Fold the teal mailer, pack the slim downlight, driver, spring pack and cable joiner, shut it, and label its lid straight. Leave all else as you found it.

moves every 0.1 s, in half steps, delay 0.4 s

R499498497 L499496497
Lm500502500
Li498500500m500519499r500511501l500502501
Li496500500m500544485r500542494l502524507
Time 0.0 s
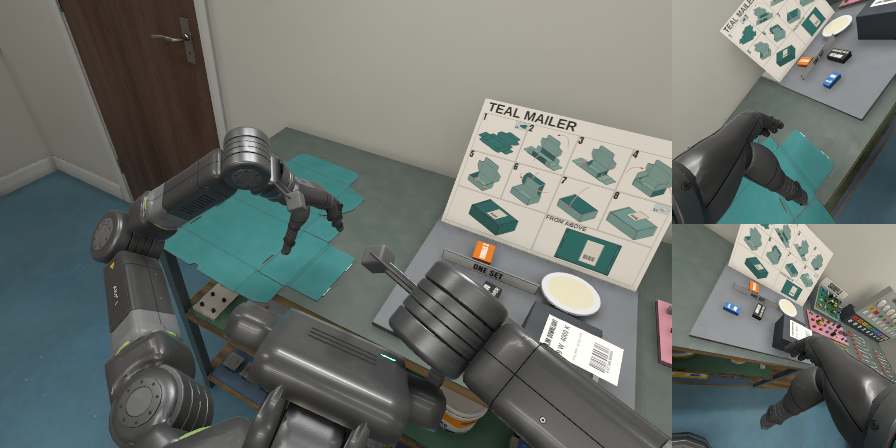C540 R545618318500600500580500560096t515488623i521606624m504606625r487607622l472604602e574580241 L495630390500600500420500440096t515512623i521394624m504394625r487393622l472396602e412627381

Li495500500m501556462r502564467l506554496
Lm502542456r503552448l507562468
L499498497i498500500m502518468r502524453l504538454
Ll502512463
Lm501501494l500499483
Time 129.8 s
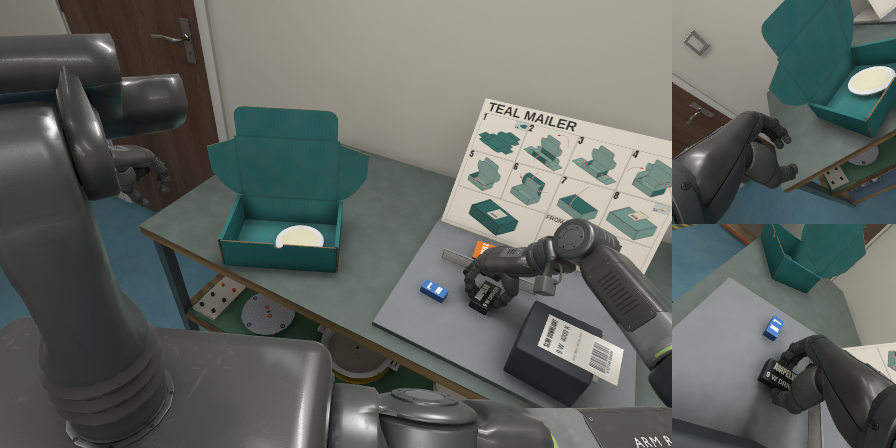C540 R580657378500600500424500565032t515523624i523570625m506570625r490540563l479539557e603606288 L412626415509598515451518415032t515477625i524430625m506430626r490460566l479461559e345611335

hold
R499494497r500501497l500500498
R499484497
R498470499
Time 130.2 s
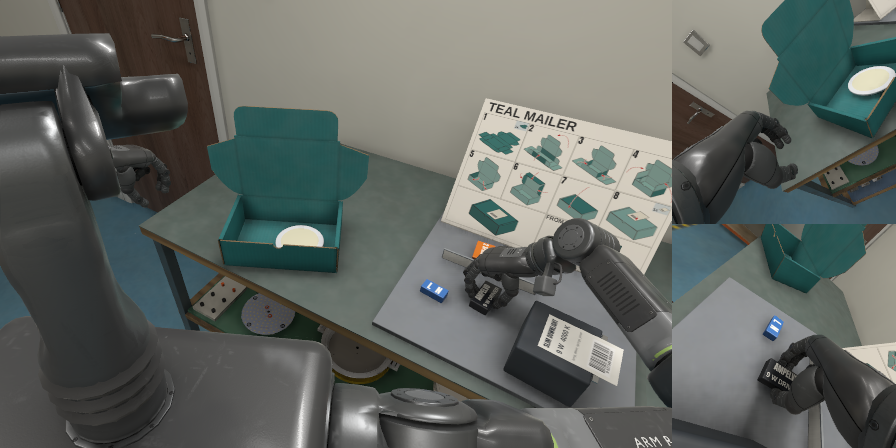C540 R580657378500600500424500565031t515523624i523569625m506569625r490540560l479539555e603606288 L412626415509598515451518415032t515477625i524430625m506430626r490460566l479461559e345611335

R498452499r499501499l500501499
R498434499
R498410499500502500500
R489394503r500502499l500501499
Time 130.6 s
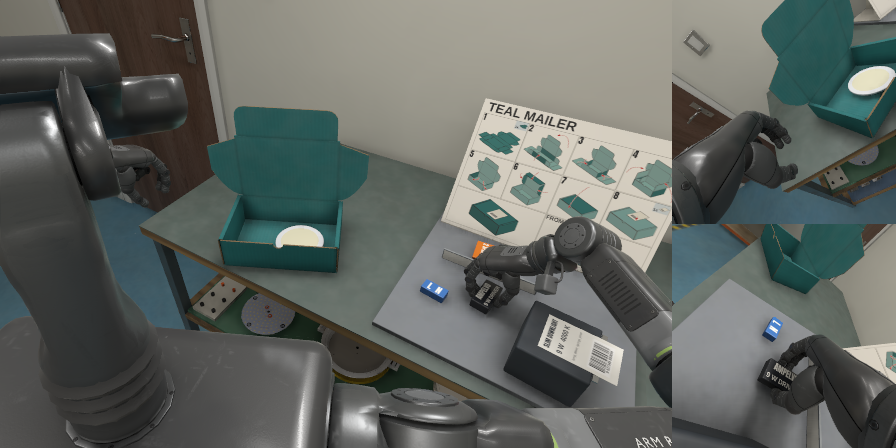C540 R580655378500600500424500565031t515523624i523569625m506569625r491541557l479539553e603605288 L412626415509598515451518415032t515477625i524430625m506430626r490460566l479461559e345611335

R457408521500510500500
R422440542500516500500e489516557
R396474557500522500500e484524570
R389492562500524500500
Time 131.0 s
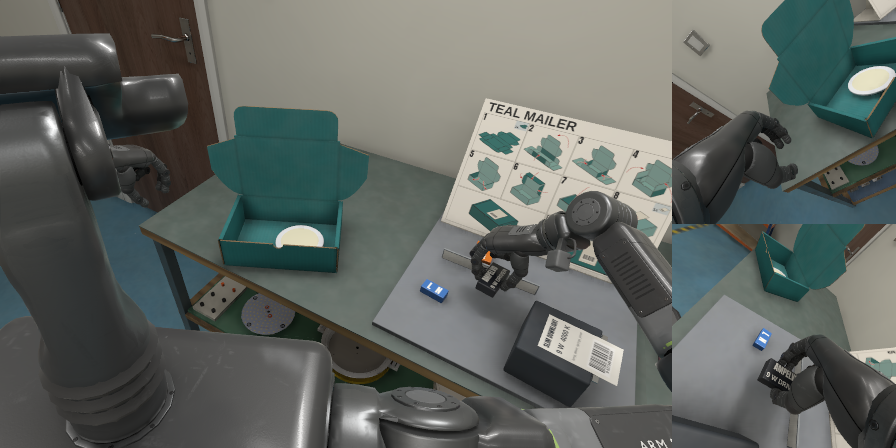C540 R580641379500600500425500566031t515523624i523569625m506569625r490541557l479540552e603603289 L412626415509598515451518415032t515477625i524430625m506430626r490460566l479461559e345611335

R386502562500524500500
R386502562502526501500
R384504561502526501500
R386504562502526501500
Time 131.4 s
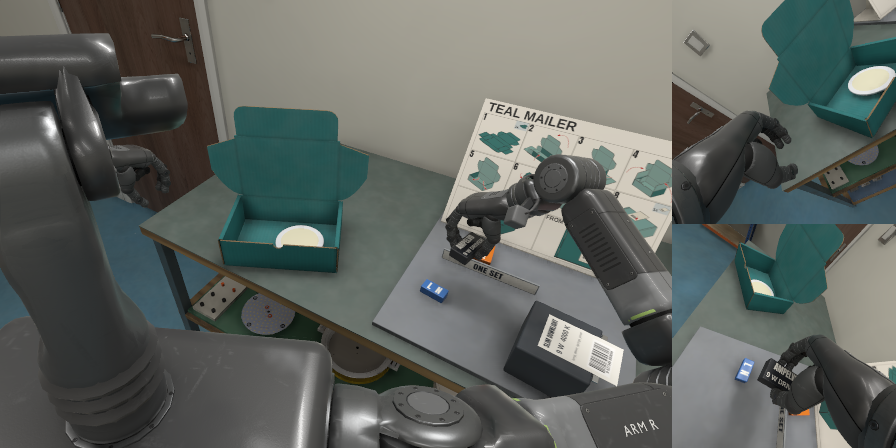C540 R564631388500600500433500574031t515523624i523569625m506569625r490543556l478541551e601606299 L412626415509598515451518415032t515477625i524430625m506430626r490460566l479461559e345611335

R383504563500524500500
R385502560500524500500
R382502553500524500500
R380504545503524499500e420500580
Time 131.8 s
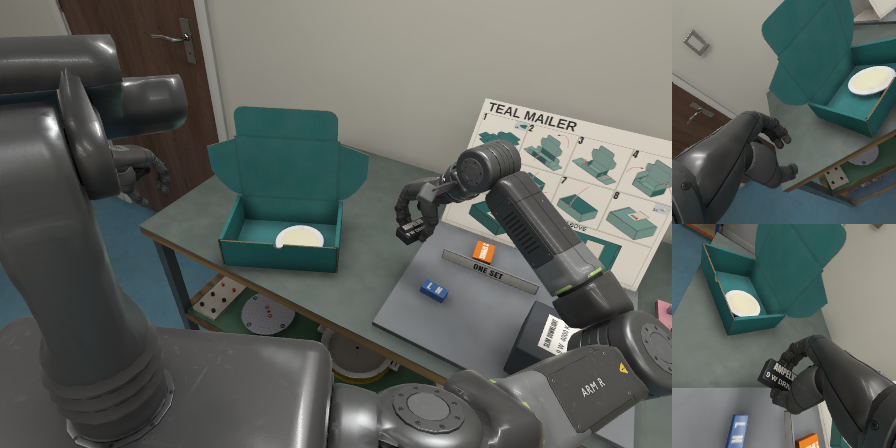C540 R541632401500600500447500585031t515523624i523569625m506569625r490543556l478541551e594612317 L412626415509598515451518415032t515477625i524430625m506430626r490460566l479461559e345611335

R377504531503520499500
R374502520502518501500
R372504515500518500500
R371504516500518500500
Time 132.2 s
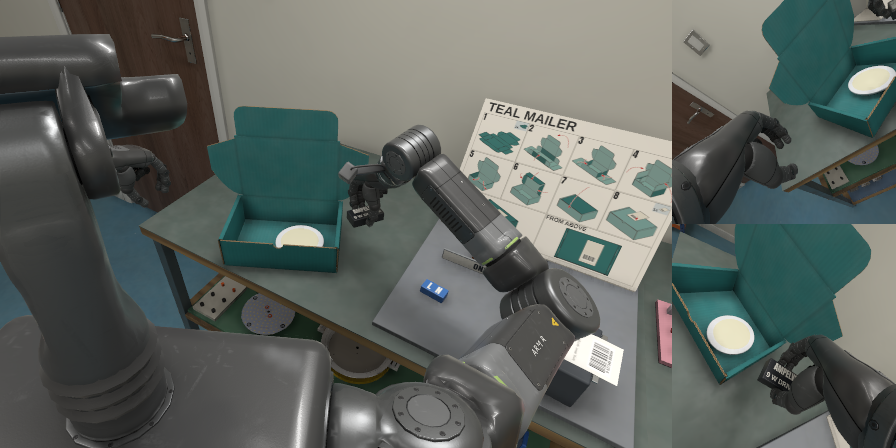C540 R517633413500600499462501593031t515523624i523569625m506569625r490543556l478541551e579615337 L412626415509598515451518415032t515477625i524430625m506430626r490460566l479461559e345611335

R371504516502518501500
R374504516502518501500
R381518513502516501500e390492532
R393540511500514500500e402500520
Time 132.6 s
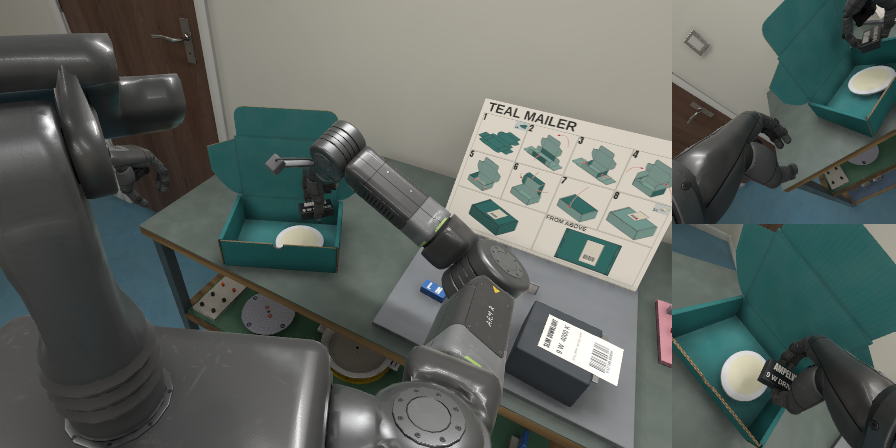C540 R491634418500600500475501597031t515523624i523569625m506569625r490543556l478541551e561615351 L412626415509598515451518415032t515477625i524430625m506430626r490460566l479461559e345611335

R430570507502510501500e435522503
R470590503e473542491
R498584499
R504568498500500500500
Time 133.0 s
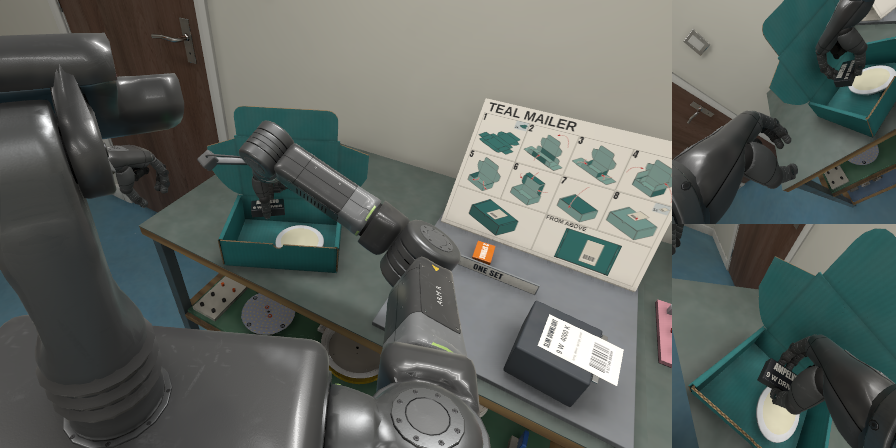C540 R466637421500600500487500599031t515523624i523569625m506569625r490543556l478541551e538614359 L412626415509598515451518415032t515477625i524430625m506430626r490460566l479461559e345611335

R504544498
R501528498
R501512498
hold
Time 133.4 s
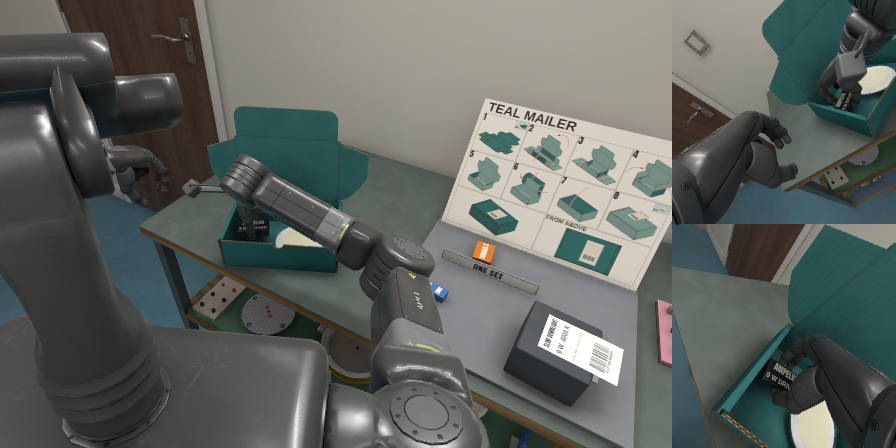C540 R459654422500600500490500599031t515523624i523569625m506569625r490543556l478541551e530620359 L412626415509598515451518415032t515477625i524430625m506430626r490460566l479461559e345611335

hold
hold
hold
R504498498 L504498498
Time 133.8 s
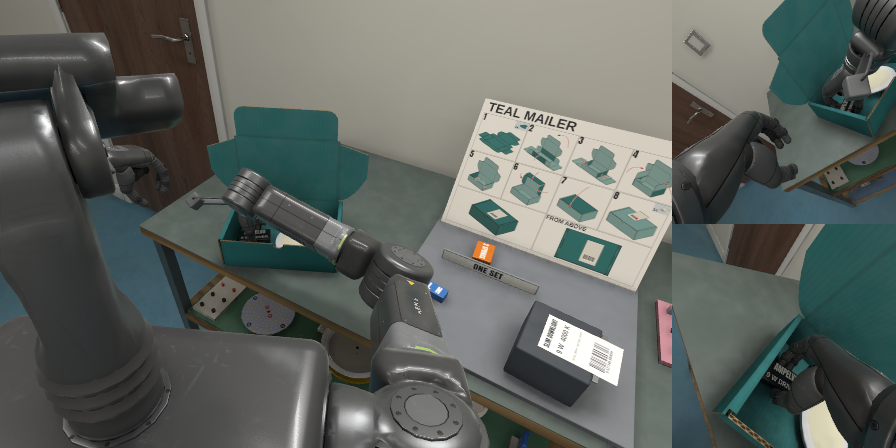C540 R459660422500600500490500599031t515523624i523569625m506569625r490543556l478541551e530623357 L412626415509598515451518415032t515477625i524430625m506430626r490460566l479461559e345611335

R507498497
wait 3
Rt500510498i500495499m500496499l500501500
Rt500503500i500498500m500498500l500501500
Rt500499500i500501500m500501500l500499500
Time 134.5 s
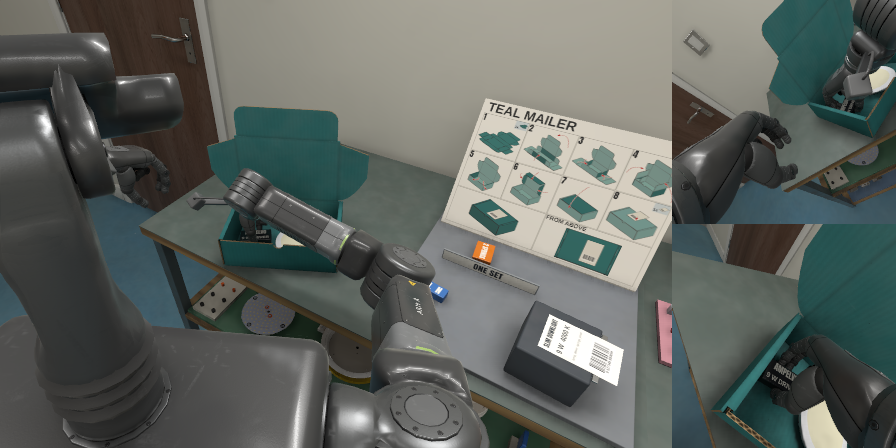C540 R460660422500600500490500599031t515523624i523569625m506569625r490543556l478541551e530624357 L412626415509598515451518415032t515477625i524430625m506430626r490460566l479461559e345611335

Rt500499500i500501500m500501500l500499500
Rt500498500i500502500m500502500
Rt500498500i500503500m500503500
Rt500494500i500507500m500506500r500499501l501500501
Rt500489500i500514500m500512500r500500503l501498503
Rt500490500i500517500m500512500r500499504l501499505
Rt500493500i500515499m500509500r500498507
Ri500504500m500506500l500500502
Ri500497500r500499504l500500503
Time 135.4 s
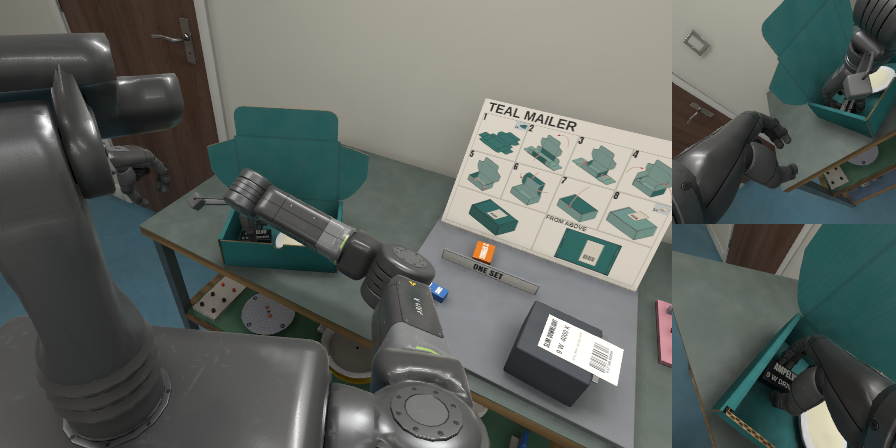C540 R460660422500600500490500599042t515517624i524575625m506575625r490542556l478541551e530624357 L412626415509598515451518415032t515477625i524430625m506430626r490460566l479461559e345611335

Rr500500502
R501496498r500500502
R501492498l501500502
R501470498
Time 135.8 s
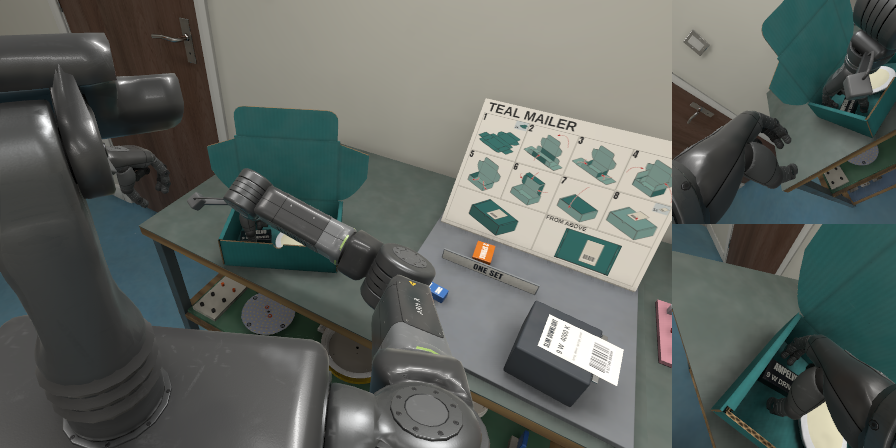C540 R460660422500600500490500599064t515509624i524590625m506586625r490540563l478539556e530624357 L412626415509598515451518415032t515477625i524430625m506430626r490460566l479461559e345611335

R504440498m500499500
R509408496502498501500m500498500
R526394495500496500500e520448514
R569412490500488500500e562460502
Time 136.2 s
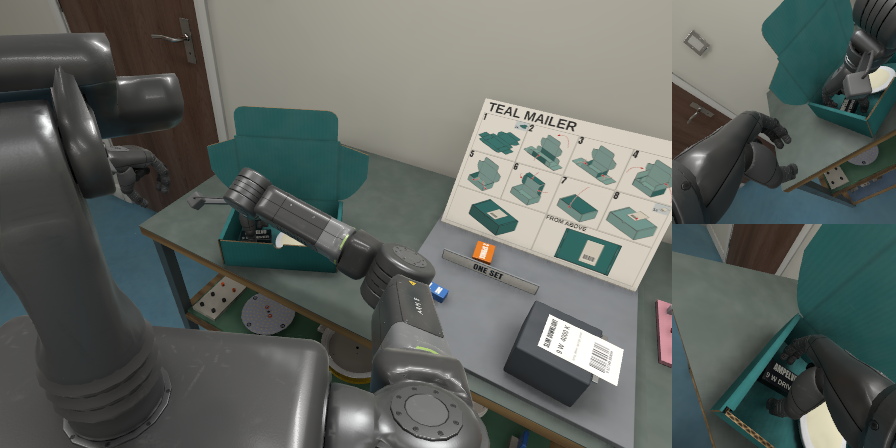C540 R460659422500600500490500599063t515508624i524586625m506587625r490540566l479539559e530623357 L412626415509598515451518415032t515477625i524430625m506430626r490460566l479461559e345611335

R612440483500480500500e604482483
R641470479500474500500e627502464 L505496499
R649482477500472500500e628506450
R649488477498472499500e619504441
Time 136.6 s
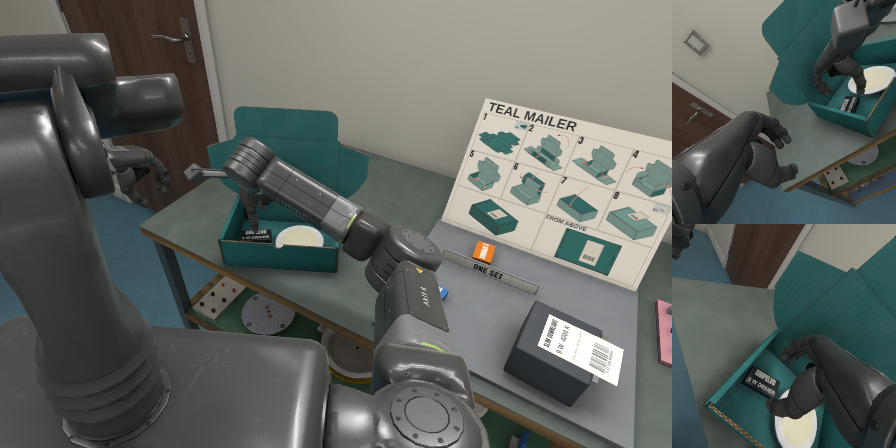C540 R463641422500600500488500599062t515508624i524586625m506586625r490540566l479539559e532616360 L412626415509598515451518415032t515477625i524430625m506430626r490460566l479461559e345611335

R643486479499474502500e609500435
R645488480499472502500
R647492481500470500500
R647496483498468499500
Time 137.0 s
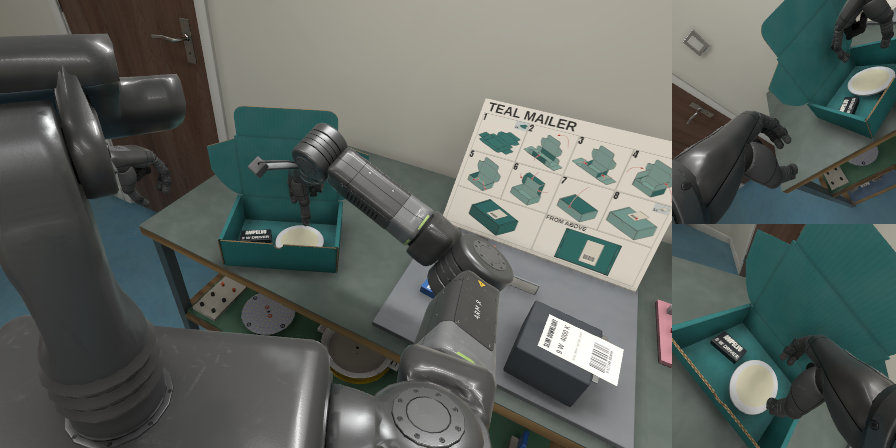C540 R491635418500600501470499595062t515508624i524586625m506585625r490540566l479539559e556615353 L413626415509598515450518415032t515477625i524430625m506430626r490460566l479461559e345612336

R648502486498466499500
R646504489500464500500
R646504489500462500500
R646504489500462500500
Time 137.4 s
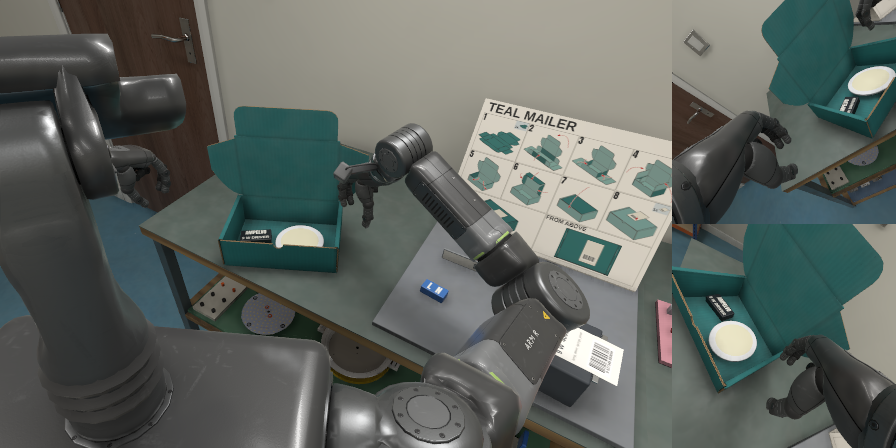C540 R520633414500600500452500588062t515508624i524586625m506585625r490540566l479539559e577615339 L412626415509598515451518415032t515477625i524430625m506430626r490460566l479461559e345611335

R649504489501460498500
R647506488501460498500
R642510489501462498500
R617538491501468498500
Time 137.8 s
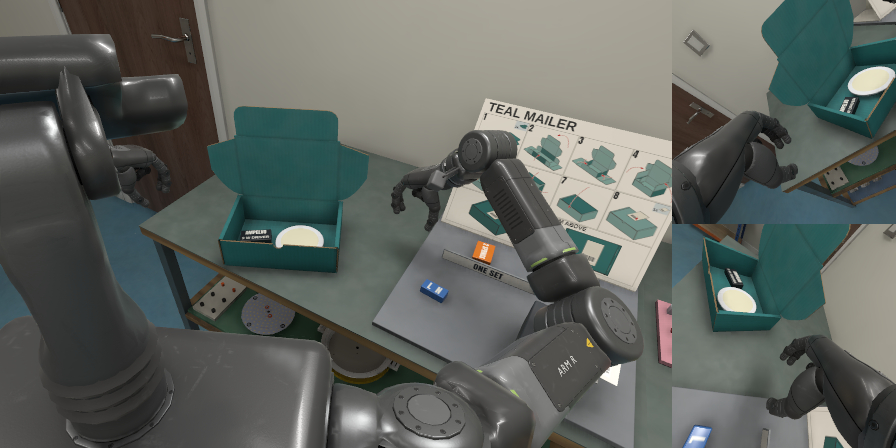C540 R550634412500600500431500573062t515508624i524586625m506585625r490540566l479539559e587613327 L413626415509598515451518415032t515477625i524430625m506430626r490460566l479461559e345612336

R588562492499476497500
R550552495499486497500
hold
hold
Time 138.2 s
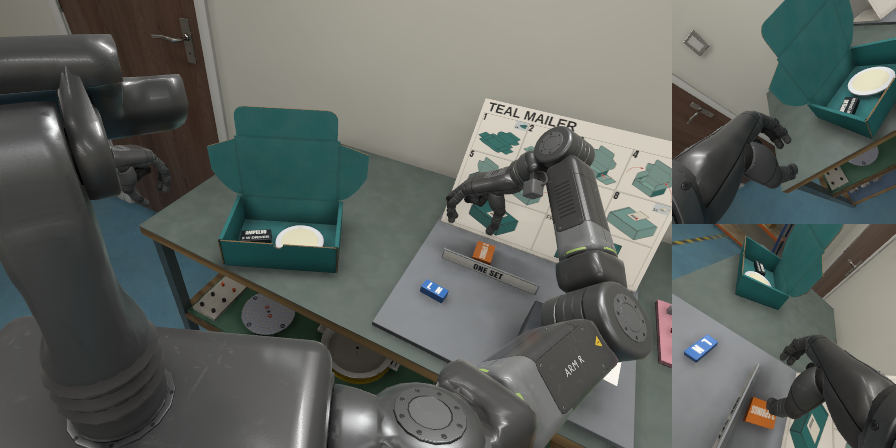C540 R580637410499600501415499552062t515508624i524586625m506585625r490540566l479539559e588610327 L413625415509598516451518415032t515477625i524430625m506430626r490460566l479461559e345612336

hold
hold
hold
R497500498 L497500498
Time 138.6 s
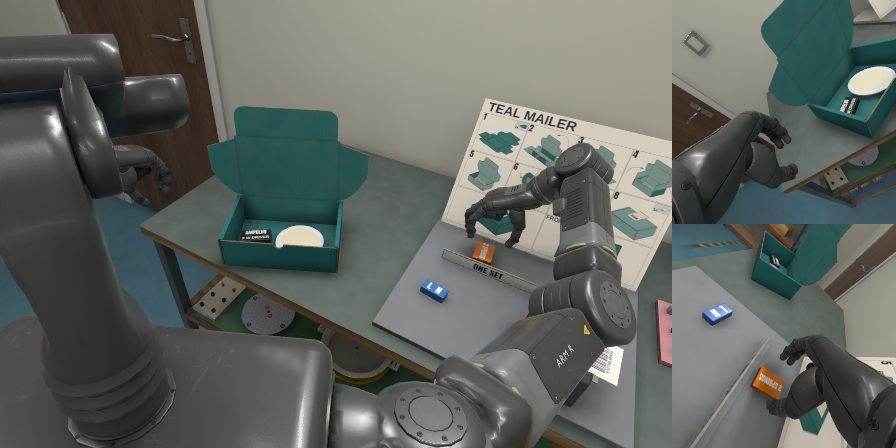C540 R589645410500600500411499545062t515508624i524586625m506585625r490540566l479539559e585609332 L413626415509598515451518415032t515477625i524430625m506430626r490460566l479461559e345612336

hold
L497498498
hold
hold
R499528502t500501500i500499500
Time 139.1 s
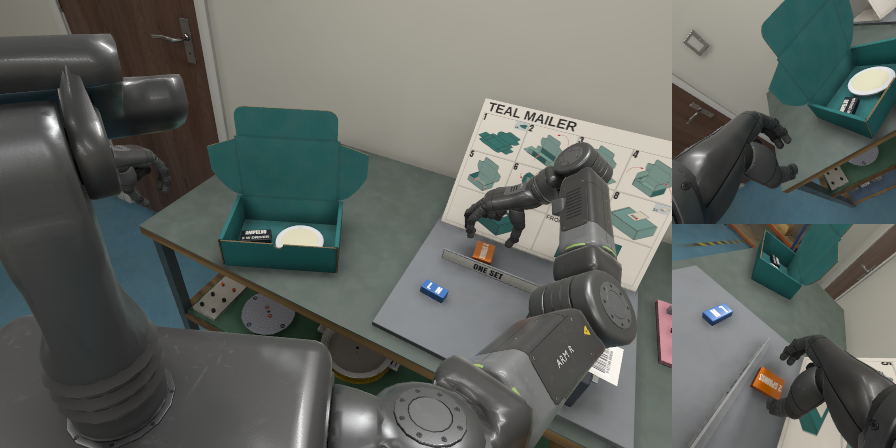C540 R588645410500600500411500545062t515508624i524586625m506585625r490540566l479539559e585609331 L413626415509598515451518415032t515477625i524430625m506430626r490460566l479461559e345611335

R500558504t500506500i500497500m500498500
R498562503t500503500
R500542500t500503500e497510501
R499520497t500507500i500495500m500496500r500500499l500500499
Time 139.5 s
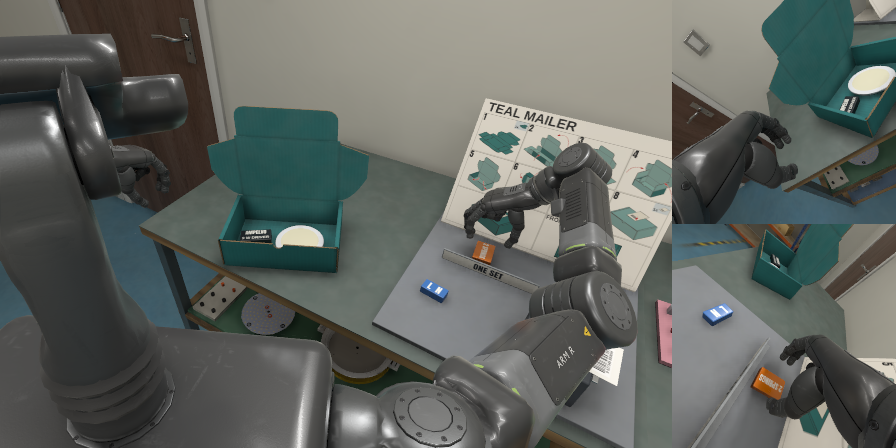C540 R588646410500600500411500545062t515508624i524586625m506585625r490540566l479539559e585609331 L412626415509598515451518415032t515477625i524430625m506430626r490460566l479461559e345611335

Rt500501500i500499500m500499500r500500501l500499500
Rt500506500i500496500m500497500r500500499l500500499
Rt500497500i500501500m500499500r500500501l500500501
Rt500497500m500499500
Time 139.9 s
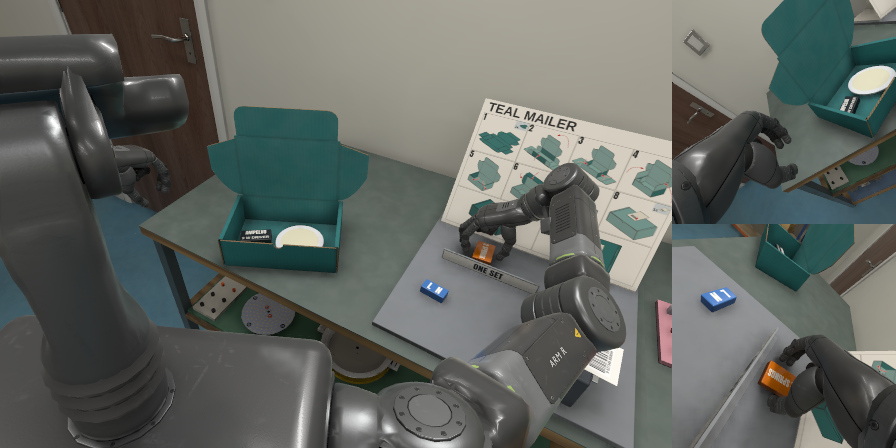C540 R588657410500600500411500545056t515512624i524583625m506584625r490540566l479539559e584613332 L412626415509598515451518415032t515477625i524430625m506430626r490460566l479461559e345611335

Rt500503500i500495500m500495500
Ri500495500m500490500
Rt500505500i500495500m500495500
Rt500504500i500495500m500495500
Rt500504500
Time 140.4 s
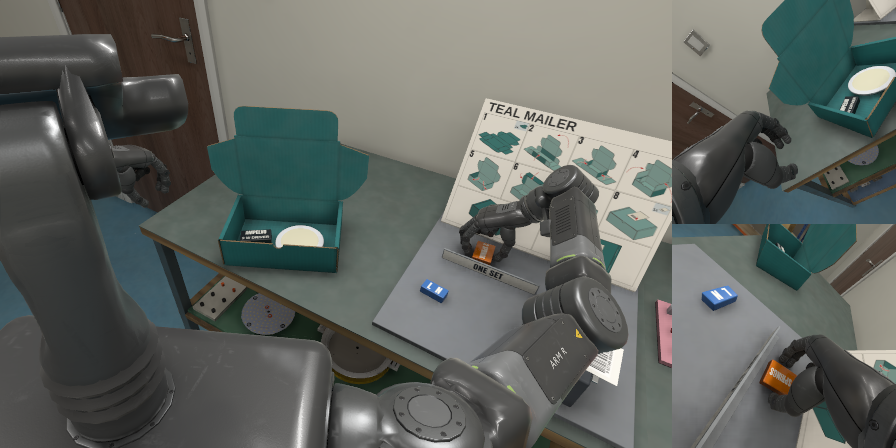C540 R588657410500600500411500545051t515514624i524581625m506581625r490540566l479539560e584613331 L412626415509598515451518415032t515477625i524430625m506430626r490460566l479461559e345611335

Ri500496500
Ri500499500r500500499l500500499
Rt500509498i500497499m500496498r500500497l500500497
Rt501514497i499495499m500494498l501500497
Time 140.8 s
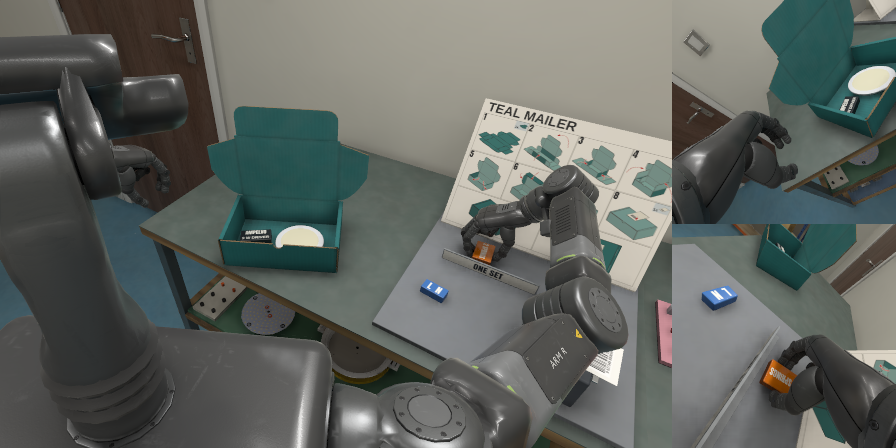C540 R588657410500600500411500545040t515519624i524575625m506574625r490540566l479539560e584613331 L412626415509598515451518415032t515477625i524430625m506430626r490460566l479461559e345611335

Rr500500497
Rt501513497i499493499m500492498r500500497l501501497
Rr500500497
Rr500500497
Rr500500497l500500498
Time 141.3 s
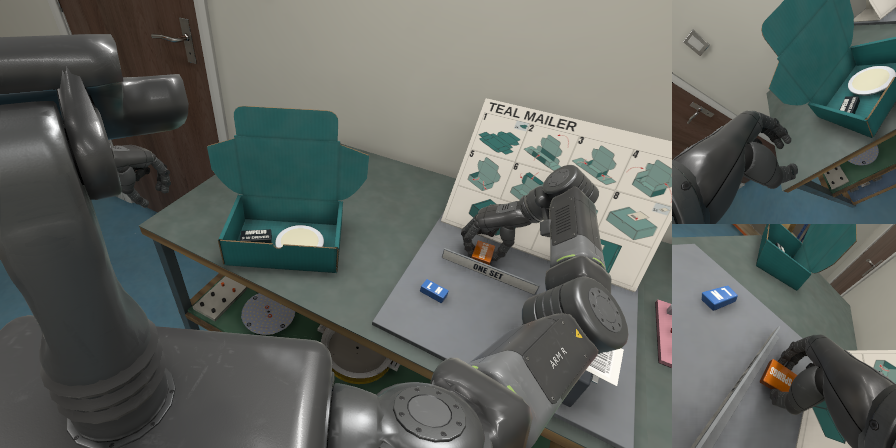C540 R588657410500600500411500545035t515522624i523572625m506572625r490540564l479539557e584613331 L412626415509598515451518415032t515477625i524430625m506430626r490460566l479461559e345611335

hold
R498496499r500501497l500500498
R498486499
R498470499
R499448497r499501499l500501499
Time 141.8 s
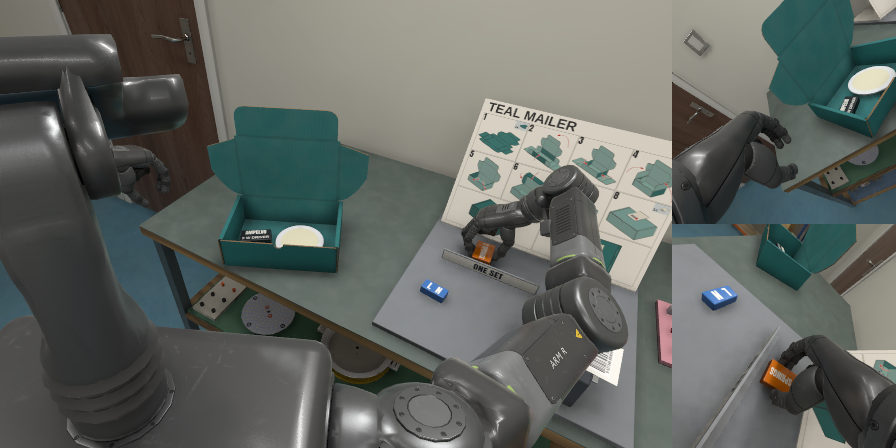C540 R588657410500600500411500545035t515522624i523572625m507571625r490540559l479540554e584613331 L412626415509598515451518415032t515477625i524430625m506430626r490460566l479461559e345611335

R497432498500502500500
R478414498500506500500
R452410502500512500500r500501499l500501499
R415434503500520500500
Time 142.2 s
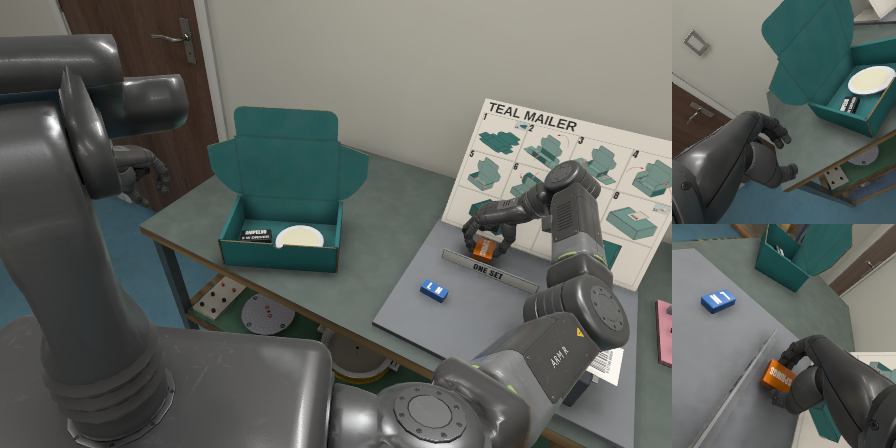C540 R588654410500600500411500545035t515522624i523572625m507571625r491541557l479540552e584612332 L412626415509598515451518415032t515477625i524430625m506430626r490460566l479461559e345611335

R386468504500526500500
R371490505499530502500e509520482
R366490506499532502500
R367492504499532502500
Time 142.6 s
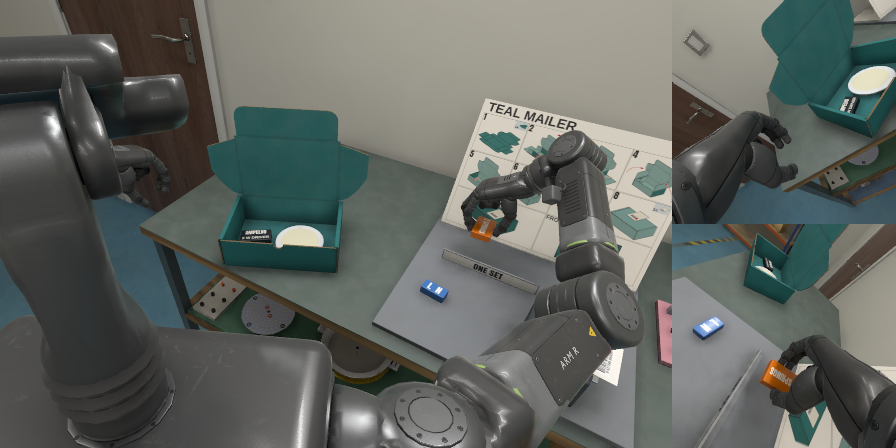C540 R582637411500600501414500550035t515522624i523572625m507571625r490542556l478542551e586608330 L412626415509598515451518415032t515477625i524430625m506430626r490460566l479461559e345611335

R364492505502530501500
R366492506502530501500
R366490506499532502500
R367492509499532502500
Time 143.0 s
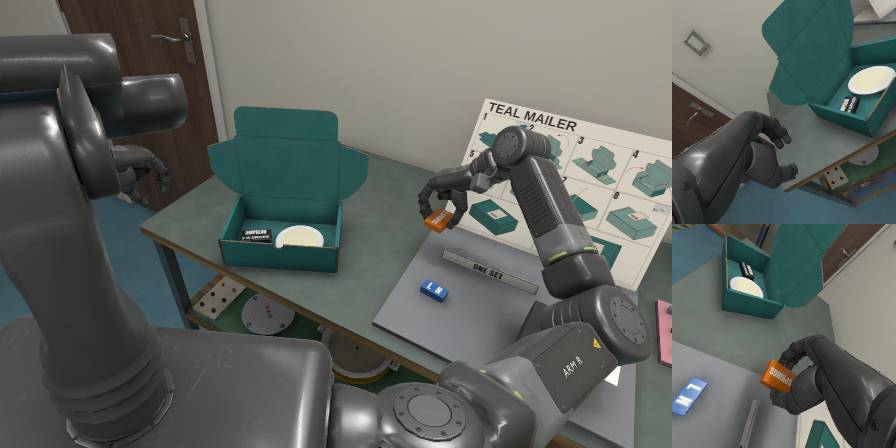C540 R556635412501600500426501567035t515522624i523572625m507571625r490542556l478542551e588611327 L412626415509598515451518415032t515477625i524430625m506430626r490460566l479461559e345611335

R368494510502528501500
R369500513502524501500e435500561
R370504518502522501500
R373510522500520500500
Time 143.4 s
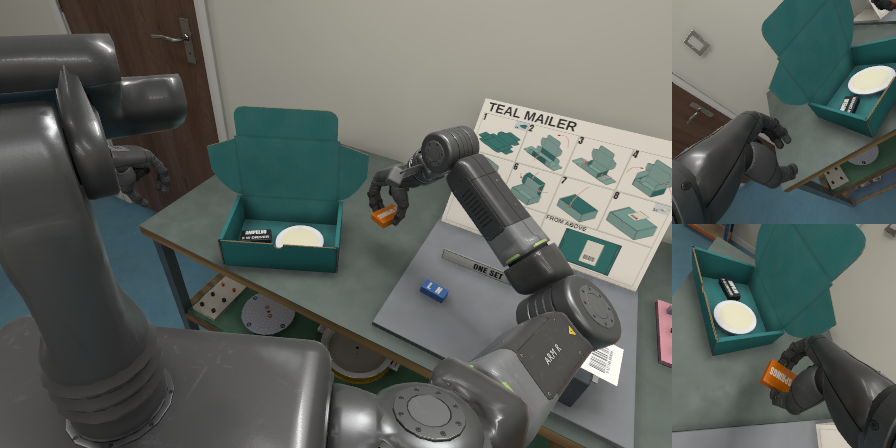C540 R529634414500600499442501581035t515522624i523572625m507571625r490542556l478542551e583614332 L412626415509598515451518415032t515477625i524430625m506430626r490460566l479461559e345611335

R378520520500518500500
R407548515500514500500
R445576507502508501500
R478582501
